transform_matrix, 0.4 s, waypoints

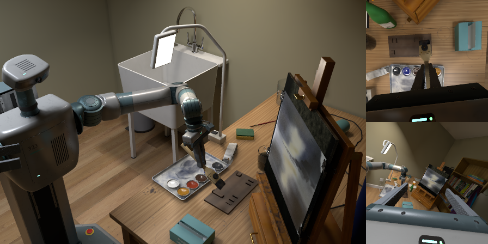R 459 -235 597, 42 90 -7, 87 -38 33, 128. L 523 444 178, 19 3 -98, 10 -99 -1, 13. Base. Camera 1231 -493 1147, -55 63 -54, 76 65 -1
right matrix: -0.273 0.866 0.420 0.459 0.200 -0.375 0.905 -0.235 0.941 0.331 -0.071 0.597; gripper: 0.128
left matrix: 0.976 0.102 0.191 0.523 0.099 -0.995 0.028 0.444 0.193 -0.009 -0.981 0.178; gripper: 0.013
base: 0.000 0.000 0.000

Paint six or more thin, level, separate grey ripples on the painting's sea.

right matrix: -0.275 0.865 0.419 0.459 0.199 -0.375 0.905 -0.235 0.941 0.332 -0.070 0.597
left matrix: 0.910 0.279 0.306 0.602 0.263 -0.960 0.093 0.349 0.320 -0.004 -0.948 0.215; gripper: 0.000
